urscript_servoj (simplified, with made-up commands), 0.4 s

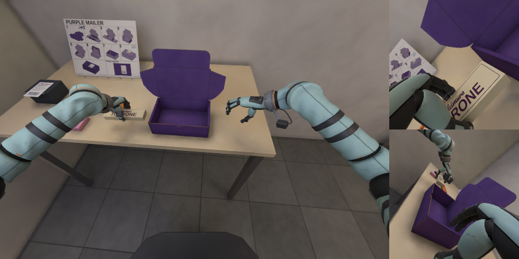R joints 45 53 -25 103 106 -67 -8, 537 -151 936, 14 28 -95, 43 84 31, 48, tips 13 9 104, 18 70 105, 4 70 105. L joints 46 58 -32 98 65 -76 57, 603 291 882, 9 0 -100, -99 8 -9, 40, tips 13 -11 105, 18 -64 105, 3 -64 105. Torso joints 214. Base. Head 0 42. Camera 159 1 1330, 62 0 -78, 0 -100 0
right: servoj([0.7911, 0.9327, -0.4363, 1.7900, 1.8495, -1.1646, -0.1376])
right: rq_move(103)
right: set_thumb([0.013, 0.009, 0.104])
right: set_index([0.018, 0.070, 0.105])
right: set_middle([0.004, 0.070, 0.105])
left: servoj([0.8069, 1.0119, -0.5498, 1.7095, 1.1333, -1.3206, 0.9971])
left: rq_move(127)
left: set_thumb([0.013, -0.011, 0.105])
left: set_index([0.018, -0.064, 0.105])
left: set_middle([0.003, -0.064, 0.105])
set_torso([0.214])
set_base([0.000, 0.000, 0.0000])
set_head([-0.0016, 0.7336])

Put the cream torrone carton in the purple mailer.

right: servoj([0.7895, 0.9335, -0.4353, 1.7905, 1.8504, -1.1642, -0.1389])
left: servoj([0.9169, 0.8590, -0.6140, 1.8054, 1.0460, -1.5136, 1.2527])
left: rq_move(174)
left: set_thumb([0.014, -0.022, 0.104])
left: set_index([0.018, -0.056, 0.104])
left: set_middle([0.003, -0.062, 0.104])
set_base([0.000, 0.000, 0.0001])
set_head([-0.0046, 0.7323])
